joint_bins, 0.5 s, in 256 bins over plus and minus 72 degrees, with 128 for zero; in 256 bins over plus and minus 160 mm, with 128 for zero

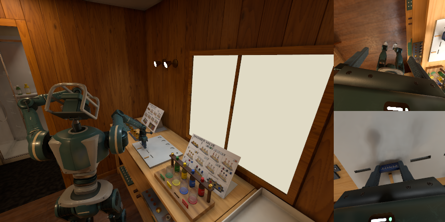R joints 101 -13 136 83 -111 -48 9, 497 -367 40, 2 -3 -100, -92 -40 -1, 49. L joints 136 30 -104 94 -50 98 -118, 400 116 435, 0 0 -100, 0 -100 0, 110. Torso joints 466. Base. Camera -835 -391 893, 93 -15 -34, -16 -99 0

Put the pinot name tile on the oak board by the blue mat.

137 126 125 133 124 122 129 91 128 128 128 128 128 128 128 255 129 128 128 128
